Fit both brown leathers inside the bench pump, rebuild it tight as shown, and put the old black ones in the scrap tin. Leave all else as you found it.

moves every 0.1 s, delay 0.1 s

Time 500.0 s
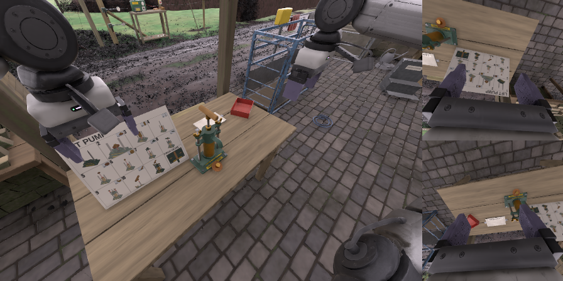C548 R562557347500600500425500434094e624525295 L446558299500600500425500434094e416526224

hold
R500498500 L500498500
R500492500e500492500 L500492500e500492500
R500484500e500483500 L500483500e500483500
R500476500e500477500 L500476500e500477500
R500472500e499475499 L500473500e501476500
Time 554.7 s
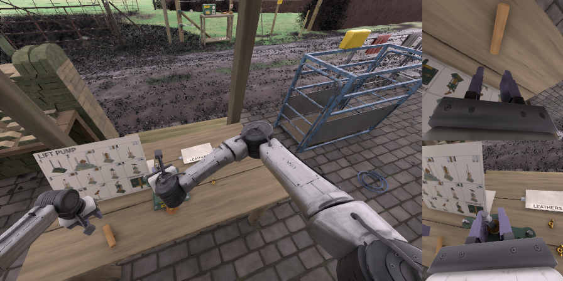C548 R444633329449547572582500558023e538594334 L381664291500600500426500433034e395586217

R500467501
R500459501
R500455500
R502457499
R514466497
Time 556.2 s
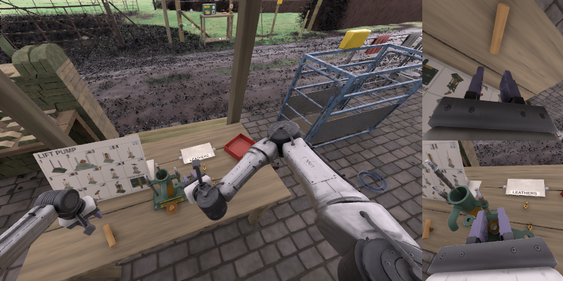C548 R479642321449547572582500557022e566601335 L381664291500600500426500433034e395586217

R526556494
R523557494
R521557495e508525489
R515551496e502521491
R509542498500499500500e498517492
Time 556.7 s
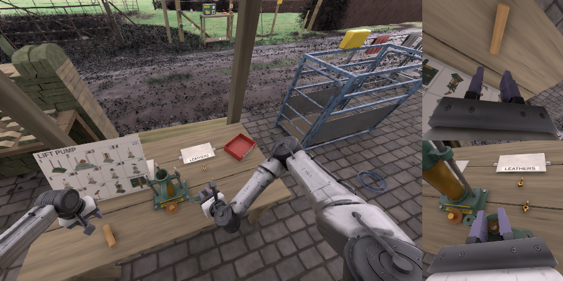C548 R490669318449547572582500557022e571612331 L381664291500600500426500433034e395586217

R503530499
R501520500
R500513500
R500508500
hold
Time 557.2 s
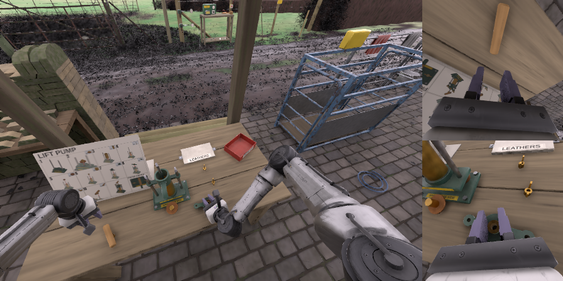C548 R492684317449547572581500558022e570619327 L381664291500600500426500433034e395586217

hold
hold
R500500500500500500500
hold
hold
hold
R500500500500500500500
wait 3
R500499500500500500540
R500500500500500500540
R500500500500500500540
R500500500500500500540
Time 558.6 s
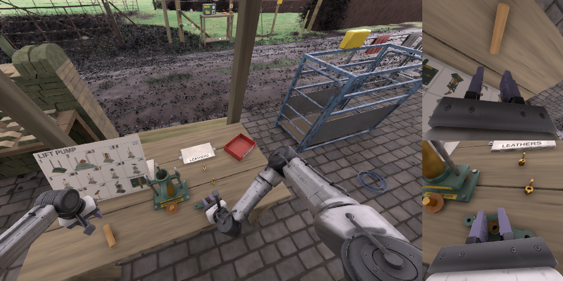C548 R492685317449548572581500558022e570619327 L381664291500600500426500433034e395586217

R500500500501500500540
R500500500501500500538
R500500500500500500500
hold
hold
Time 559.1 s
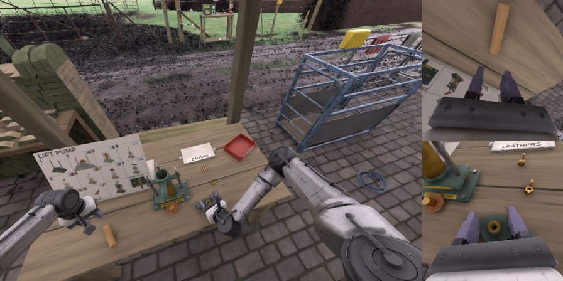C548 R492685317449548572581500558059e570619327 L381664291500600500426500433034e395586217

hold
hold
R502495497
R505488493
R508480488
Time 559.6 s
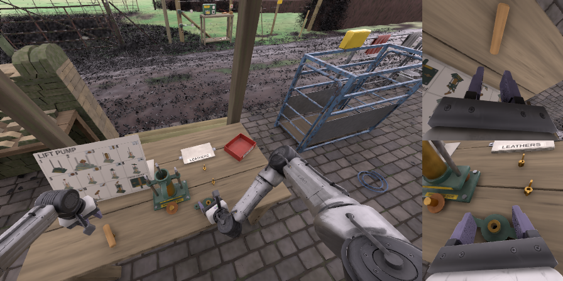C548 R493683317449548572582500558070e570619327 L381664291500600500426500433034e395586217

R510475486
R508467485499502500500
R503458484497504498500e498489506
R492451486494506496500e485486508
R479449492493507495500e473485509
